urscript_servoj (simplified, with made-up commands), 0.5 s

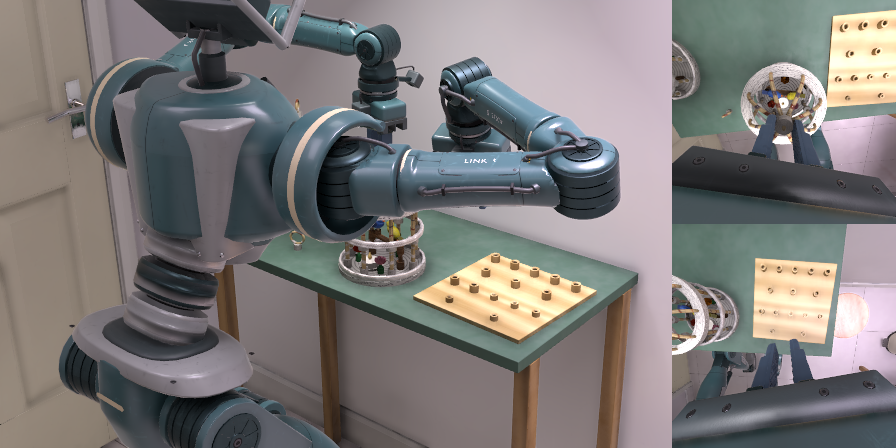R joints 101 68 -85 136 -87 90 -126, 351 -225 207, 22 6 -97, 26 -97 0, 18. L joints 106 17 -94 103 105 -87 65, 387 2 203, 0 0 -100, -35 -94 0, 24. Torso joints 245. Base. Camera -906 -1119 864, 66 63 -41, 68 -73 -4
right: servoj([1.7547, 1.1830, -1.4755, 2.3724, -1.5117, 1.5692, -2.2060])
right: rq_move(214)
left: servoj([1.8512, 0.2922, -1.6467, 1.7921, 1.8341, -1.5169, 1.1295])
left: rq_move(200)
set_torso([0.245])
set_base([0.000, 0.000, 0.0000])

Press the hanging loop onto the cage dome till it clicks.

right: servoj([1.7669, 1.2071, -1.4486, 2.3850, -1.5027, 1.5513, -2.2785])
left: servoj([1.8677, 0.2937, -1.6278, 1.7844, 1.8542, -1.5388, 1.1207])
left: rq_move(174)
set_base([0.000, 0.000, -0.0001])
